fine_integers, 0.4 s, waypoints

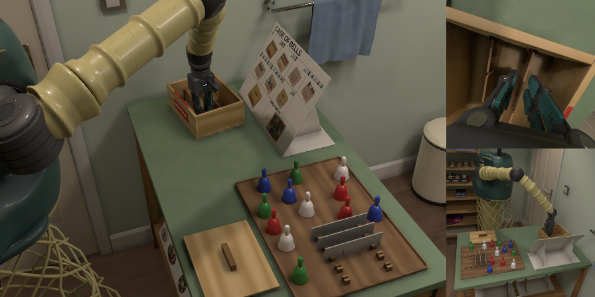R 779 98 60, 0 0 -100, -97 26 0, 24. Base. Camera -190 -1130 1125, 51 59 -62, 74 -67 -4
77866,9786,5953,19115,-24921,-65,2401,0,0,0

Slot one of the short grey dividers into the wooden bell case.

77866,9786,6953,19217,-24983,-106,2400,31,1,1
